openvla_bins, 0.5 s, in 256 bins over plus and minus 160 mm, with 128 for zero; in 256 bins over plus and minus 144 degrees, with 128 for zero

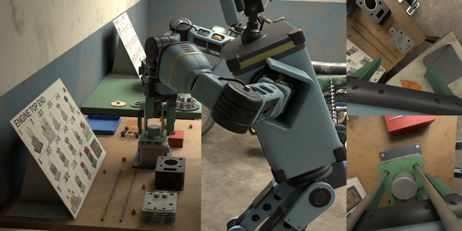R -75 63 1825, -3 95 32, 100 5 -5, 99. L -39 15 1339, -3 95 32, 51 29 -81, 110. Base. Camera 760, 3 -95 -32

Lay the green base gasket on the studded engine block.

128 134 130 128 128 128 185 128 128 128 128 128 128 255 128 128 128
